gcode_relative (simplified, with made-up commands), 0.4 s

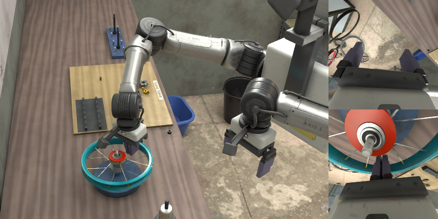R 562 -241 935, -12 2 -99, 23 -97 -5, 2. L 500 135 1140, 0 0 -100, 0 -100 0, 94. Base. Camera 1156 561 1830, -54 -60 -60, -77 64 5

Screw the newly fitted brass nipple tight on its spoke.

T1 G91 G1 X0.0 Y-1.5 Z0.2 A27.7 B4.2 C7.3 S9.2
